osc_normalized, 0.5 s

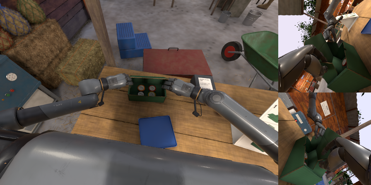R 466 -89 142, 53 47 -71, 3 82 57, 12, tips 17 26 124, 25 65 125, 6 44 78, -13 40 70. L 468 117 136, 59 -40 -70, -13 81 -57, 0, tips 13 -38 121, 24 -51 123, 6 -45 64, -14 -43 56. Base. Head 9 59. Camera 117 11 635, 51 8 -86, 15 -99 0

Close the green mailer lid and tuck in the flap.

[-0.048, -0.314, 0.170, -0.070, 0.121, 0.101, 0.62, 0.001, -0.027, 0.000, 0.003, 0.030, 0.003, 0.000, 0.001, -0.015, 0.000, -0.001, -0.028, 0.000, -0.002, -0.001, 0.000, 0.000, 0.000, 1.00, 0.000, 0.000, 0.000, 0.000, 0.010, -0.003, 0.000, 0.000, 0.000, 0.000, 0.000, 0.000, 0.000, 0.000, 0.000, 0.000, 0.000]
